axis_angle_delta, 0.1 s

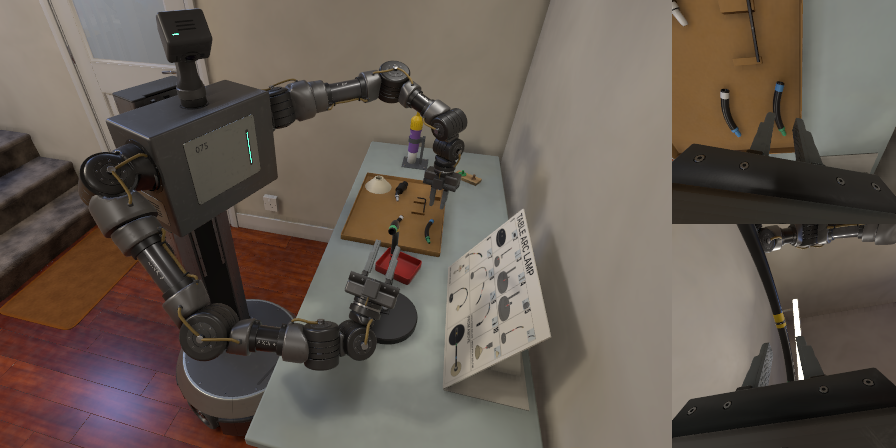R 583 44 299, -12 75 65, -97 -24 10, 34. L 516 540 112, 2 -6 -100, 100 6 2, 27. Base. Camera 857 -533 863, -46 64 -62, 81 59 0

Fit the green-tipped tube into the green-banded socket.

right position: 0.1 0.0 0.0
left position: -1.4 1.3 -4.8; rotation: 0.90 0.42 -0.15 3.2
base: 0.0 0.0 0.0
